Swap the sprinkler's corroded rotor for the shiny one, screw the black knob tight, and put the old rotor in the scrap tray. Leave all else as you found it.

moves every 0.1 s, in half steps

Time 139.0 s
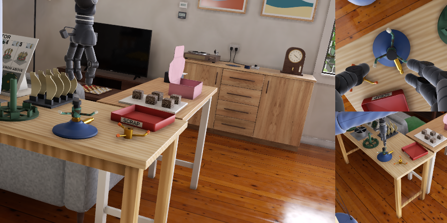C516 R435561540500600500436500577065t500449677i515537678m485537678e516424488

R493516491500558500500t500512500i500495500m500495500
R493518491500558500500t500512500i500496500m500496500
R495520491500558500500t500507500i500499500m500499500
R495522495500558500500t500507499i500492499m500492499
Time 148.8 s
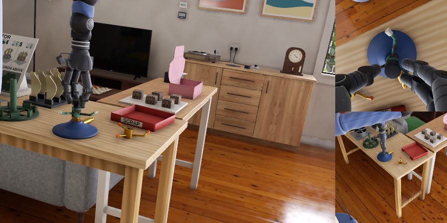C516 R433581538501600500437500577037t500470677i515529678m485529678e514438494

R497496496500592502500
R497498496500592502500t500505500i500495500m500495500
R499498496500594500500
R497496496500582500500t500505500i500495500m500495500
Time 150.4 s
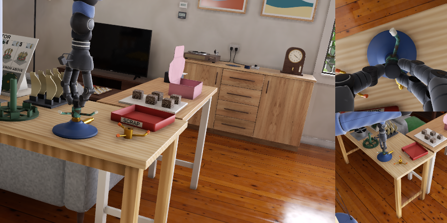C516 R434581538500600501417500555021t500478676i515522678m485521677e514437494

R500496498500408500500
R500496500500406500500e498506502
R500496498500408500500
R500496498500408500500
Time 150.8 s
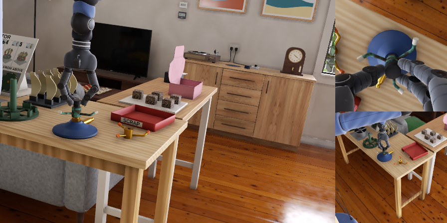C516 R434581539500600500401500487021t500478676i515522678m485521677e514437494

R500496498500408500500
R500496498502408500500
R500496498502408500500
R500496498500408498500
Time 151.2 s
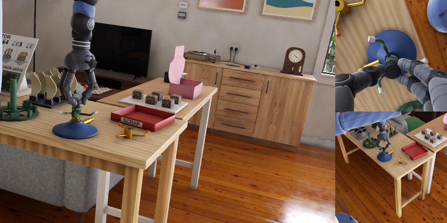C516 R433581539500600500434500425021t500478676i515522678m485521677e513436495

R500496498500408498500
R500496498500408500500
R499496496502406500500
R499496496502408500500
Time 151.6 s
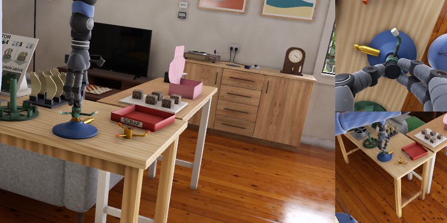C516 R433581539500600500499500400021t500478676i515521678m485521677e512435496

R499496496500408500500
R499496496500408500500
R499496496502408500500
R501496496502408500500
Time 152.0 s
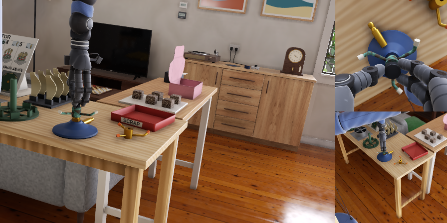C516 R432581539500600500564500423021t500478676i515521678m485521677e511434496

R501496496500408500500
R501496496500408500500
R501496496500410500500
R499496496500408500500
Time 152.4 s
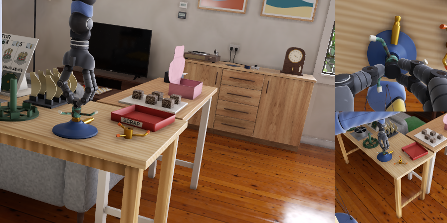C516 R432581538500600500597500476021t500478676i515521678m485520677e511432497

R501496496502408500500
R501496496502406500500
R501496496500408500500t500507498i500495499m500496499
R501496496500408500500t500501500i500499500m500499500
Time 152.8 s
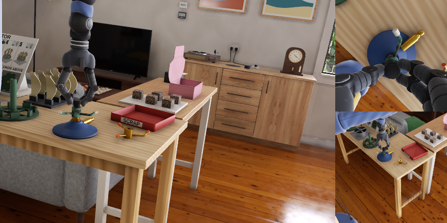C516 R432581538500600500585500553021t500477676i515521678m485520677e509430497

R501496496500414500500t500499500i500501500m500501500e500498500
R501496496500448500500t500498500i500503500m500503500
Rt500497500i500504500m500504500
R500496498500498500500t500495500i500505500m500506500
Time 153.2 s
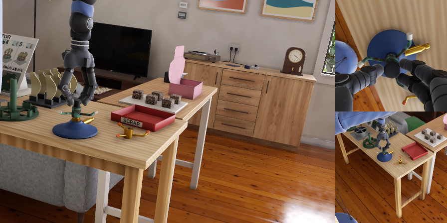C516 R433581538500600500564500577027t500474677i515524678m485523677e509429497

hold
Ri500503500m500504501
R498498498500506500500
R498498498500540500500
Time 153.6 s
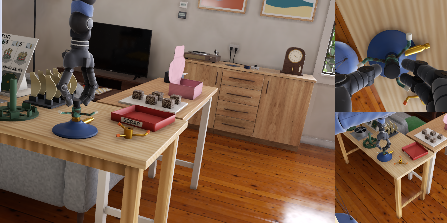C516 R433581538500600500568500573035t500470677i515528678m485528678e509429497

R498498498500576500500
R498496498500590502500
R498496498500590500500
R500498500500592500500
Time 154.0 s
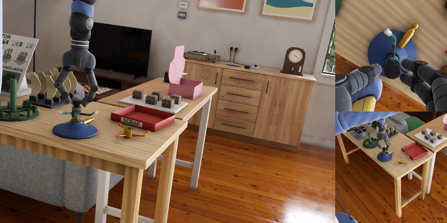C516 R432581538500600500599500513036t500470677i515529678m485528678e510431497

R500498500500592500500
R500496500500592500500
R500496500500590500500
R500498498500592498500
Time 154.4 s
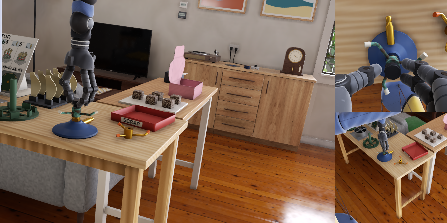C516 R432581539500600500584500445036t500470677i515529678m485528678e511433496

R502498498500592498500
R500498498500592500500
R502496498500592500500
R502496498500592500500
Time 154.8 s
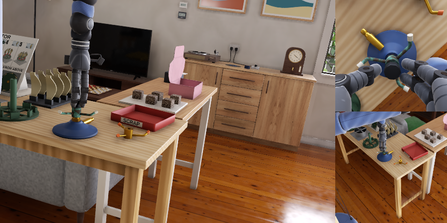C516 R433581539500600500528500404036t500470677i515529678m485528678e512435496

R502496498500592500500
R502496498500592500500
R502498498500592500500
R501498496498592500500
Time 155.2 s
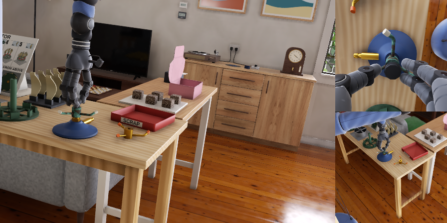C516 R433581539500600500458500409036t500470677i515529678m485528678e513435495

R501496496498592500500
R501496496500592500500
R499496496500592500500
R499496496500592500500
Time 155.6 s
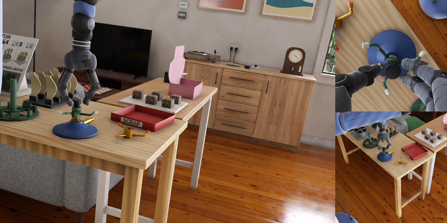C516 R433581539499600500409499459036t500470677i515529678m485528678e513436494

R501498496500590498500
R501498496500592500500
R499496496500592500500
R497496494498592500500
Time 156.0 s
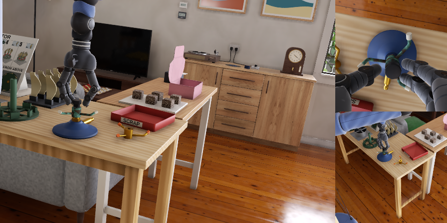C516 R434581538500600500404500529036t500470677i515529678m485528678e514437494

R497496494500592500500
R499496496500592500500
R499498496500592500500
R497498496500592500500
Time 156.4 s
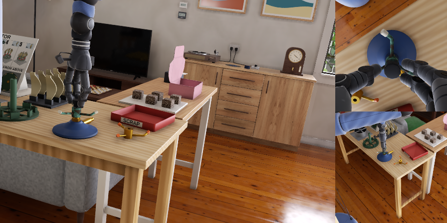C516 R433581538500600500439500580036t500470677i515529678m485528678e514438494

R497498496500592500500t500505500i500495500m500494500
R497496496500592500500
R497496496500588500500t500505500i500495500m500494500
R497496496500560500500t500505500i500495500m500495500
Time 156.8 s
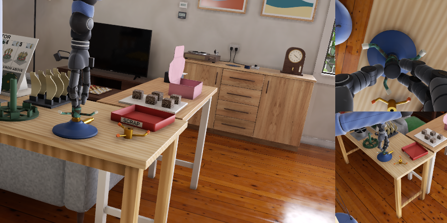C516 R433581538500600500511500599025t500476677i515524678m485522679e515439494

Rt500502499i500499499m500498499
Rt500505498i500496499m500495498
Rt500509497i500493498m500492497
R500496498500498500500t500511496i500492498m500491497
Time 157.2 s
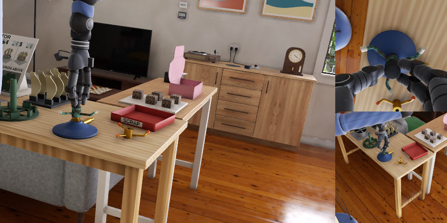C516 R433581538500600500515500599021t500477676i515522678m485521678e515439494

R500496498500468500500t500511496i500492497m500491497
R500496498500430500500t500511496m500491497
R502496498500412500500
R502496498500408500500
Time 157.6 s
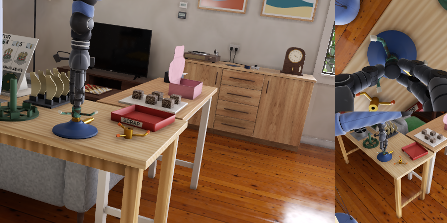C516 R433581538500600500471500596021t500478676i515521677m485521678e514439494

R502496498500410500500
R502496498500408502500
R500496498502408502500
R500496498502408500500
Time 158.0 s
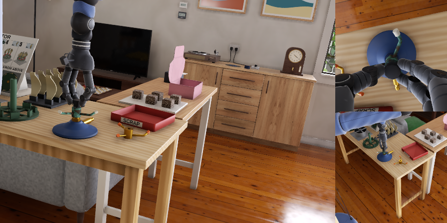C516 R433581538499600500416500554021t500478676i515521677m485521678e514437494

R500496500500406500500
R500496500500406500500
R500496498502408500500
R500496498502408500500e500504500
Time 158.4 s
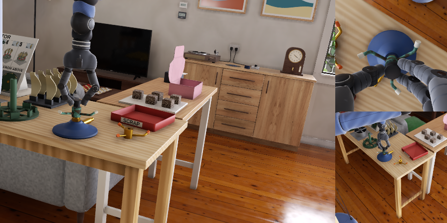C516 R433581539500600500403500476021t500478676i515521677m485521678e513436495

R500496500500408500500
R500496498500410500500
R498496498502408500500
R498496498502408500500
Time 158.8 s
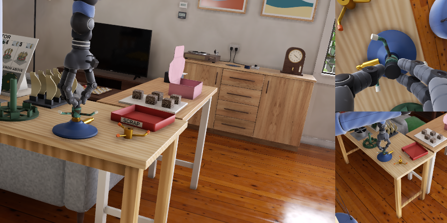C516 R433581539500600500442500419021t500478676i515521677m485521678e513436495

R498496498500408500500
R498496498500408500500
R498496498500408500500
R499496496502406500500
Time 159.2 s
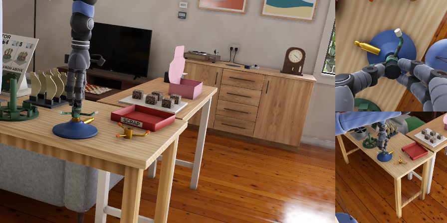C516 R433581539500600500510500400021t500478676i515521677m485521678e512436495

R499496496502406500500
R499496496500410500500
R499496496500408500500
R499496496500408500500
